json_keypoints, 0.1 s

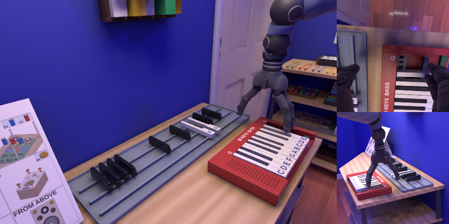R 725 -376 68, -1 0 -100, -100 -6 1, 152, tips 0 -89 176, 15 88 178, -15 87 179. Base. Camera 441 356 438, 66 -61 -43, -69 -73 -3
{"arm": {"points": [725.8, -376.6, 187.6, 811.1, -371.1, 67.1, 639.1, -381.4, 68.2], "thumb": [0.0, -88.9, 176.4], "index": [15.2, 87.8, 177.8], "middle": [-15.2, 87.0, 178.5]}, "base": [0.0, 0.0, 0.000]}

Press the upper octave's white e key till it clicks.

{"arm": {"points": [724.8, -376.8, 180.1, 813.1, -371.2, 61.8, 641.1, -381.5, 58.4], "thumb": [0.0, -89.6, 176.3], "index": [15.2, 88.1, 177.9], "middle": [-15.2, 87.1, 178.5]}}
